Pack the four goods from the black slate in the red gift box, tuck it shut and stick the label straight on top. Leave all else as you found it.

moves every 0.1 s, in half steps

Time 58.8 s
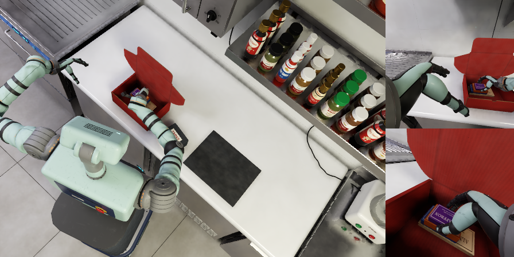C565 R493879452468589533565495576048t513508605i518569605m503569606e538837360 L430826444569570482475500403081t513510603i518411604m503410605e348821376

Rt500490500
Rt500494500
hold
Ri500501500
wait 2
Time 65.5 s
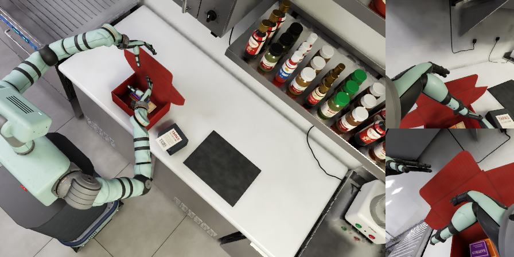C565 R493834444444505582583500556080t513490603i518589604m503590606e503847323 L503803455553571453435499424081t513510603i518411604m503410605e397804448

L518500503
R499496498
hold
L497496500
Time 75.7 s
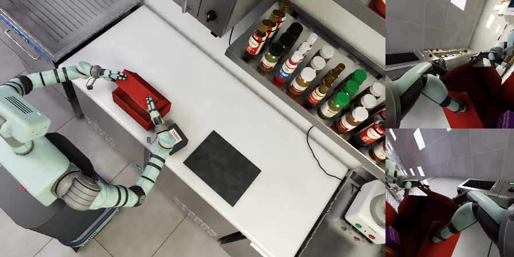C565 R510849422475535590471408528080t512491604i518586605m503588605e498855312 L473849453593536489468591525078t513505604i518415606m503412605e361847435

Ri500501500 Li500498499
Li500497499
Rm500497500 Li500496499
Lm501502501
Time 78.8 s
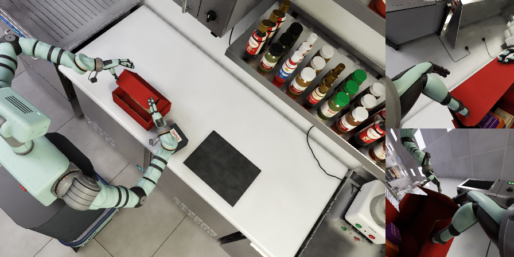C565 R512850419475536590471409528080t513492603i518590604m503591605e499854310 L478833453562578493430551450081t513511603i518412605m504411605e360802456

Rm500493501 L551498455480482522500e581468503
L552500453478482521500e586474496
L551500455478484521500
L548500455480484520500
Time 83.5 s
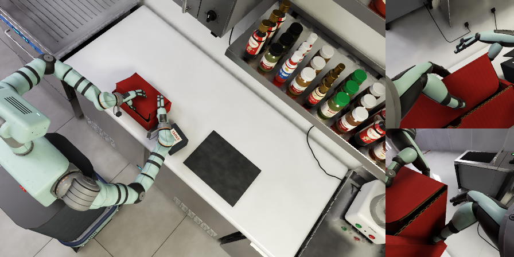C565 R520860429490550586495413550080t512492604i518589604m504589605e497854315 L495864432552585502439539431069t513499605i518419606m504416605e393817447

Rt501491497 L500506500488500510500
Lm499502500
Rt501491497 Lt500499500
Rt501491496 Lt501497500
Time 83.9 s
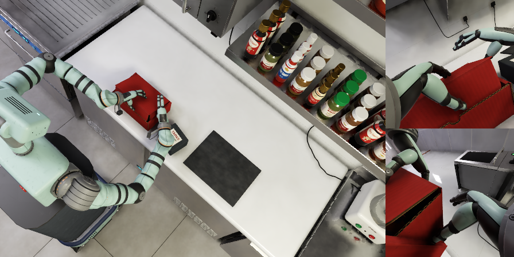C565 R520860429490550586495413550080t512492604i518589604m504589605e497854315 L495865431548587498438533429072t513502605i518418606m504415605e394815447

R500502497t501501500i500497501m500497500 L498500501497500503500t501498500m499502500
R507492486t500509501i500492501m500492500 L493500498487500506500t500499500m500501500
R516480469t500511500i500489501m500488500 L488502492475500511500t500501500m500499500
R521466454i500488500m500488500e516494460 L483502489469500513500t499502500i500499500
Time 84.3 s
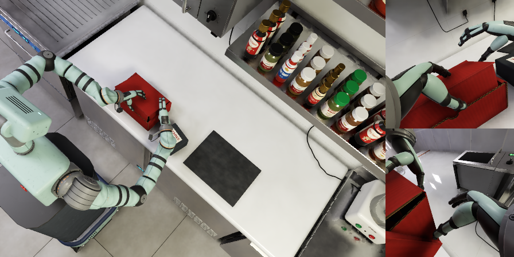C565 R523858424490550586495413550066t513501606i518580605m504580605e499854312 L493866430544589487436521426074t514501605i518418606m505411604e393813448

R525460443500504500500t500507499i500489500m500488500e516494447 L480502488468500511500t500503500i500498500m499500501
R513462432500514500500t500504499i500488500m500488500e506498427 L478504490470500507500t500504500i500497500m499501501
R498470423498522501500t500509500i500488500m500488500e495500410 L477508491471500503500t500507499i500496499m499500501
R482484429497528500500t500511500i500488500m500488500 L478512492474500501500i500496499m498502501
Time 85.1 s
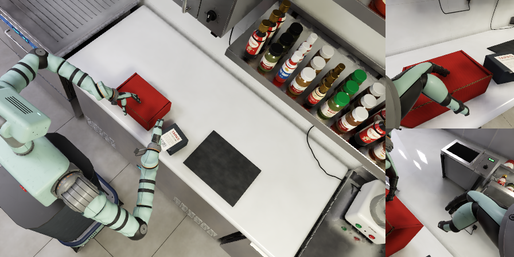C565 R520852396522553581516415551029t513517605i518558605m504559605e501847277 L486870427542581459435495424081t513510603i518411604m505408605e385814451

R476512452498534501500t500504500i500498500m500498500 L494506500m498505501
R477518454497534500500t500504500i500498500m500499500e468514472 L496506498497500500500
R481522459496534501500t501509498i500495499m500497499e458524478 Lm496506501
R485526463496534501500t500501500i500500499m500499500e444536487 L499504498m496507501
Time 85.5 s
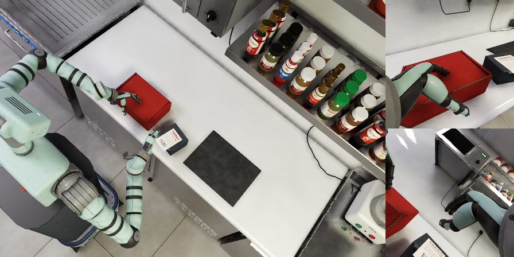C565 R517857386542556572530417547017t513524604i518553605m504555605e494849270 L486870427544580458435496424081t513510603i518411604m505408605e384815451

R488530463497534500500i500502500m500501500e435540491 Lm495507501
R489534465497534500500m500502501e432540497 Lm495508501
R490534469498532501500
R490530472497530503500 Lm495508502
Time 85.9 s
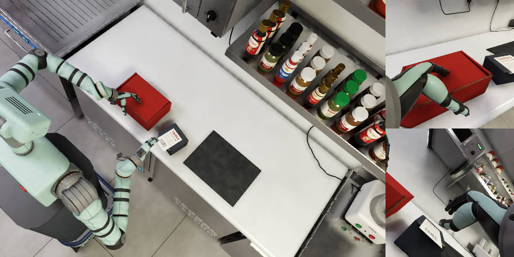C565 R515865378557558558542418540022t513522604i518556605m504557606e480858269 L486870427544580458435496424081t513510603i518411604m505408604e384815451

R491526476496526501500 Lm495509502
R493520482497518500500
R495512488500514500500 Lm494509502
R496504493500508500500 Lm494510502
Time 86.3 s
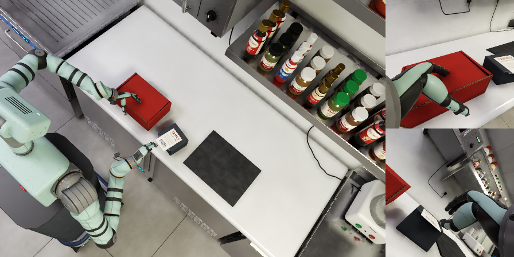C565 R514869374564559549547419535022t513522604i518556605m504557606e470862270 L486870427544580458435496424081t513510603i518411604m504409605e384815451

R497500497
hold
Lm495511502
hold
hold
Lm494511501
hold
Lm494511501
Lm495511501
hold
hold
hold
hold
Lm495509502
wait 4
Lm496508501
hold
hold
hold
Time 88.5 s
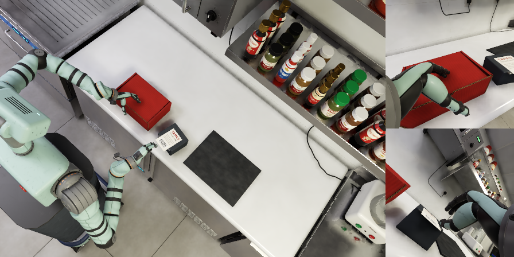C565 R514869374564559549547419535022t513522604i518556605m504557606e469862270 L486870427544580458435497424081t513510603i518411604m503411605e384815451

hold
hold
hold
Lm496507501
hold
hold
hold
hold
Lm495506502
hold
hold
hold
hold
Lm496506501
hold
hold
hold
hold
Lm496506500
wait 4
R508514506 L494486500t499491502i500503501m498508501
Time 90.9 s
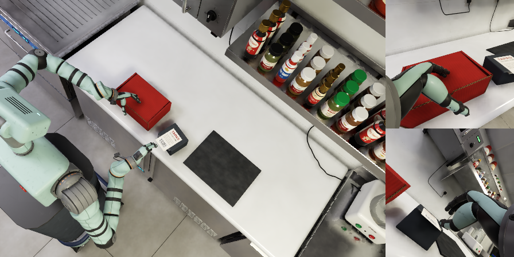C565 R515870374564559549547419535022t513522604i518556605m504557606e469862270 L486870427544580458435496424081t513510603i518411604m503412605e384815451

R517530514 L493466504t499490502i500505501m499507501
R524534519e516504523 L493448516m502505500e492456515
R526532522e522504526 L489446527499500498500t500495500i500505500m502505500e484452516
R528522521 L488460544498500494500t500497500i500504500e478462514
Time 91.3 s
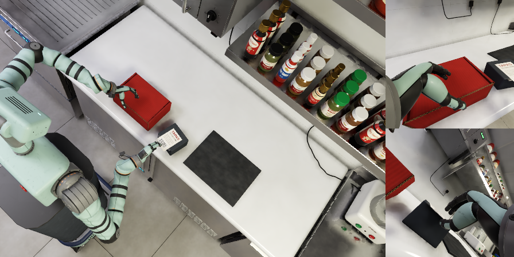C565 R521878379564559549547419535022t513522604i518556605m504557606e473863275 L484860432544579457435495424068t513500605i518418606m503420605e382807454

R527510519 L488476560498500494500t500497500i500504500m500505500
R521502516 L487488566498500494500t500496500i500504500m500505500
R516498513 L489494561498500491500i500504500m500505500
R508498506 L494498536t500497500i500504500m500505500
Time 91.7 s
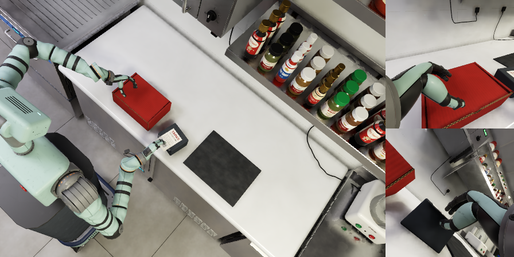C565 R525879383564559549547419535022t513522604i518556605m504557606e476864279 L482858445548576456435497424059t513496605i518423605m503426605e376803455

L496498511t500496500i500504500m500505500
Li500504500m500505500
Lt500497500i500504500m500505500
Lt500497500i500504500m500505500
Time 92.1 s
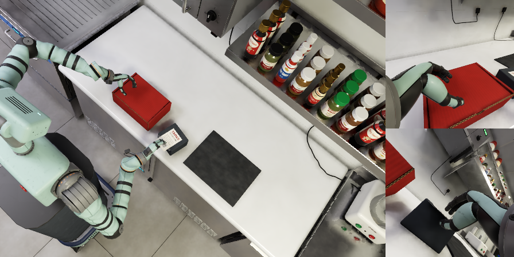C565 R525879383564559549547419535022t513522604i518556605m504557606e476864279 L482858446548576456435497424051t513493605i518428605m503432605e376803456

Lt500496500i500504500m500505500
L499498498i500504500m500505500
Lt500496500i500505500m500505500
Lt500496500i500505500m500505500
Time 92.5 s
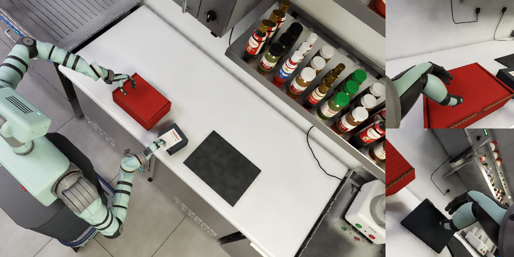C565 R525879383564559549547419535022t513522604i518556605m504557606e476864279 L482858446548576456435497424041t513489605i518433605m503438605e376803456

Lt500496500i500505500m500505500
Lt500496500i500505500m500505500
L499498498t500496500i500505500m500505500
Lt500495500i500506500m500505500
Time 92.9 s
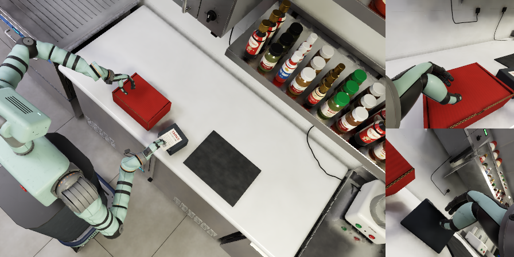C565 R525879383564559549547419535022t513522604i518556605m504557606e476864279 L482858446548576456435497424030t513484605i518439606m503444605e376803456

Rt500501500m500499500 Lt500495500i500506500m500505500
Rt500506500i500496500m500494500 L496498517499500498500t500495500i500506500m500506500
R499496498 L492498543499500496500t500495500i500506500m500506500
R499494498i500496500m500494500 L491496557498500494500t500494500i500506500m500506500
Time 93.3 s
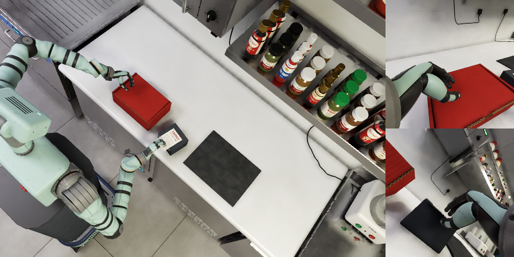C565 R525879383564559549547419535013t513527605i518553605m504552606e476864279 L482859452550574455435498424018t513479605i518446606m503451606e375802456

Rt500504500i500495500m500494499 L489498559498500494500t500494500i500506500m500506500
R499494498t500504500m500494499 L490498553498498494500t500494500i500506500m500506500
R499494498t500504500i500495500m500494500 L492496543498498494500t500494500i500506500m500505500
R499492498t500504500i500495500 L496496532t500494500i500506500
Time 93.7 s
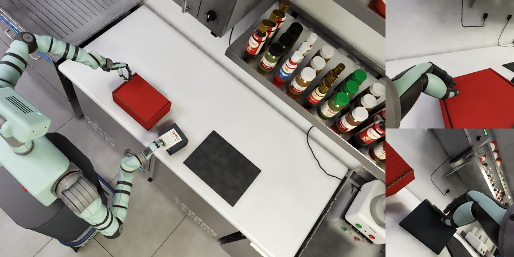C565 R525878383564559549547419535003t513531605i518548605m504546605e476864279 L480859463553571454435499424004t513472605i518453606m503457606e376796456

R499492498t500505500i500495500m500496500 L496496524500500497500t500494499i500506499
R499494498t500503500i500495500m500500499 L497496515t500494499
R499494498t500503499i500499499m500498499 Lt500494500
R500486503t500506497i500497498m500496498 Li500501500
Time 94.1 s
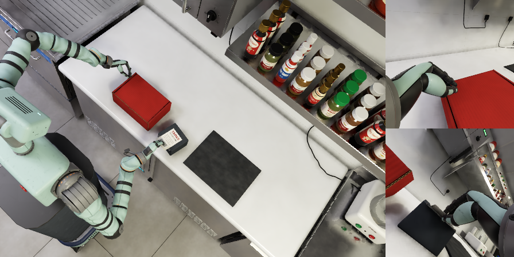C565 R525877383564559549547419535000t513533605i518545605m504545605e476864279 L480858466554570454435500424000t513466605i518457605m503458606e380790456

R501470507t501510496i499495497m500495498 Lt500497499i500503499m500501499
R500452513 Lt500497498
R498436520e520496520
R499422527i500495498e526496528 Lt501495498i499504499
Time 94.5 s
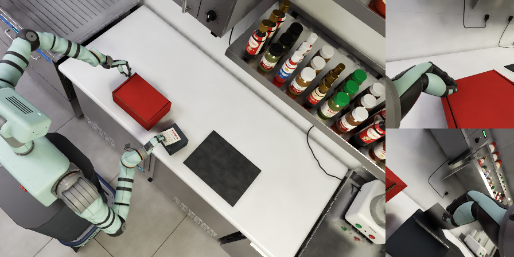C565 R526865386564559549547419535000t512534604i517544604m504543605e478863282 L480858466554571454435500424000t512466604i518458605m503459605e380790456

R502412530e529498538
R493414542500498500500e527500553
R482424557500496500500e521500569
R468446568500494500500e512502576 L497496497
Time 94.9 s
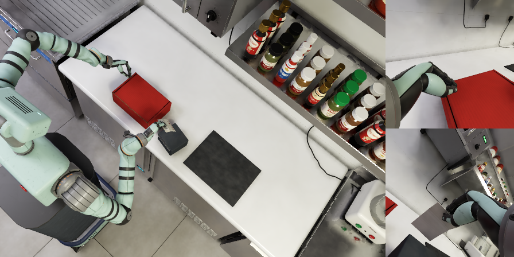C565 R524849398563559550547419536000t513535604i517544604m504543605e484863293 L480858466554571454435500424000t512466604i517458605m503459605e380790456

R455472577500490500500e500504575
R447488581502488499500e494502573
R446496582502488499500e489498571 Li500503499
R446500582500488500500e488496573 Lt500496499
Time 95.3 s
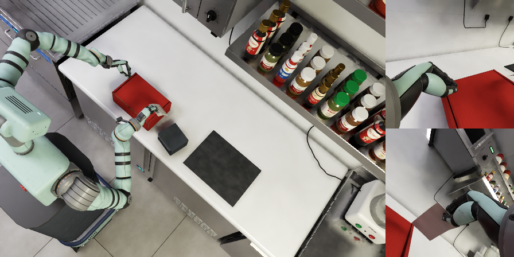C565 R512847417559559555543419540000t513535604i517544604m504543605e483864310 L480858466554571454435500424000t512466604i518458605m503459605e380790456

R447500581500488500500e489492571
R449498576500490500500e500484568
R453498568501490502500e510478562
R459500560501490502500e504480551
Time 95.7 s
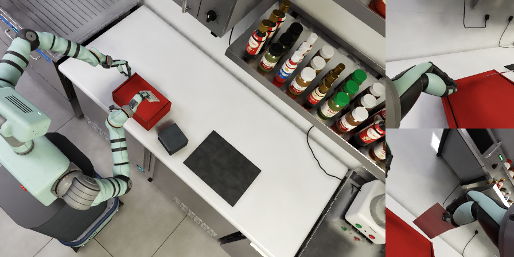C565 R502847434555559559540419543000t513535604i517544604m504543605e482861325 L480858467554571454435500424000t512466604i518458605m503459605e380790456

R467500551500492500500e496484545
R474498537500494500500 Li500502499
R481496527500494500500
R489496515
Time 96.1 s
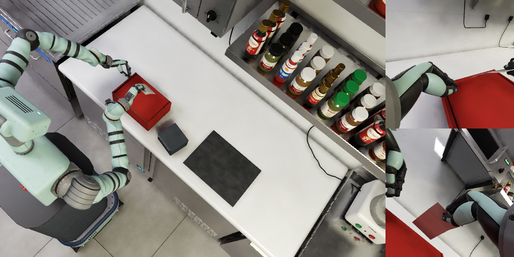C565 R496847442553559561538419545000t513535604i517544604m504543605e480858333 L480858467554571454435500424000t512466604i518459605m503459605e379790456

R495498504
Lt501496499
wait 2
Lt501496499
hold
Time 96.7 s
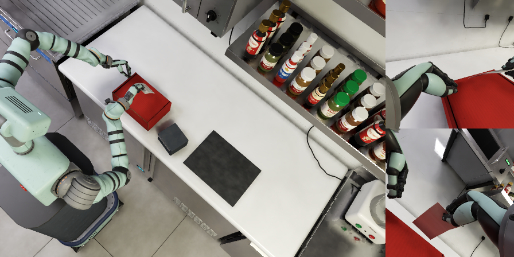C565 R496848443553559562538419545000t513535604i517544604m504543605e480858334 L480858467554571454435500424000t512467605i518460605m503459605e379790456

R502496496 L499496493
Lt501497498i500499500
hold
Lt501496498
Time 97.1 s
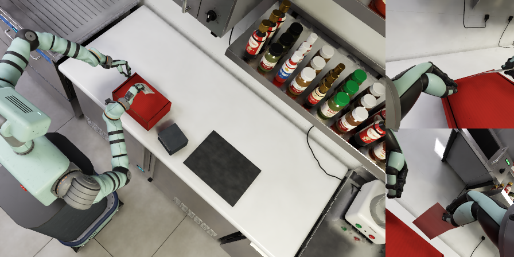C565 R496847442553559562538419545000t513535604i517544604m504543605e480858333 L480858466554571454435500424000t512467604i518460605m503459605e379791456

hold
R499502496 L503498495
R497518497497496497500 L515500487
R495534494496492493500 L529504478
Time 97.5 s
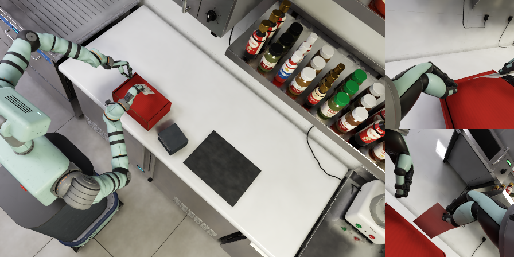C565 R496851442552559562536419547000t513535604i517544604m504543605e481858333 L482859465554571454435500424000t512467604i518460605m503459605e380792456

R490540485501494492500 L544510471
R484542477506496492500 L554512468t500496499
R482542476509498492500e495512475 L560514463e551538480
R482542479511500491500e495510481 L563516463e558532475
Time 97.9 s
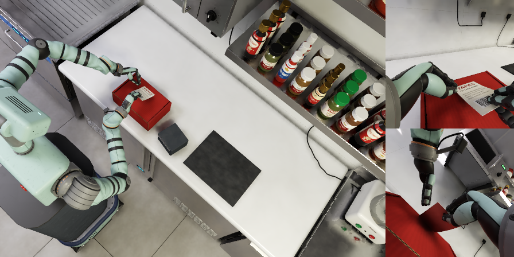C565 R492860438555552566529415543000t513535604i517544604m504543605e480861327 L495862458554570453435499424000t511467604i518460605m503459605e388800453

R486540483509500492500 L558512467i501499500e555528475
R490538488508498494500 L547510471t501497499e546522477
R494528492506498495500 L536506478
R496518495505500496500 L526506484
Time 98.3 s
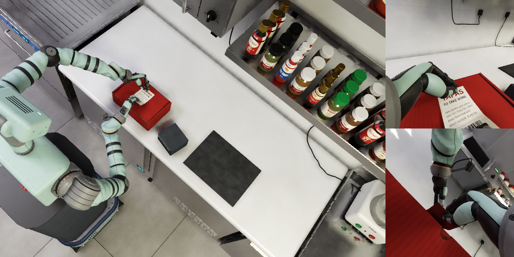C565 R490868436556546569525411539000t513535604i517544604m504543605e478862325 L505865453554571454435499424000t512467604i518460605m503459605e398804448

R497508497 L512514490
L503520495
L499520498
L497516497
